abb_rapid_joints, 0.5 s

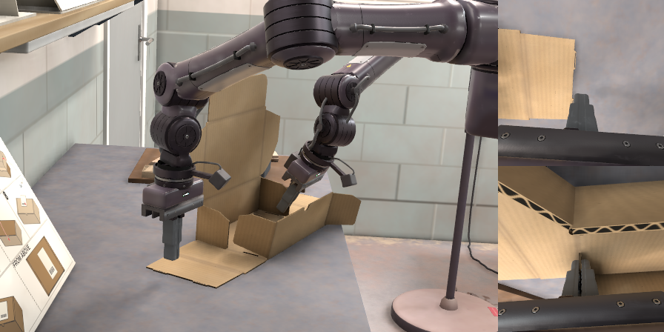R joints 81 26 -112 97 -54 -39 158, 519 -78 887, 49 -2 -87, 3 100 0, 2. L joints 92 46 -118 75 -65 7 116, 537 341 911, 0 0 -100, 8 100 0, 0. Torso joints 813. Base. Camera -140 1432 1412, 43 -87 -26, -89 -46 5
T_ROB_R: MoveAbsJ [80.9,25.8,-111.9,97.2,-54.4,-38.8,157.7], vmax, fine, tool0;
T_ROB_R: g_MoveTo 2.1;
T_ROB_L: MoveAbsJ [92.0,46.5,-117.7,75.4,-64.8,7.4,116.0], vmax, fine, tool0;
T_ROB_L: g_MoveTo 0.0;
Set_torso [813.0];
Set_base [0.0,0.0,0.0];

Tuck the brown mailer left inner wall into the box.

T_ROB_R: MoveAbsJ [80.0,25.4,-112.6,95.3,-52.5,-37.1,155.6], vmax, fine, tool0;
T_ROB_R: g_MoveTo 0.3;
T_ROB_L: MoveAbsJ [88.1,45.4,-117.5,72.9,-61.8,6.7,116.2], vmax, fine, tool0;
Set_torso [812.1];
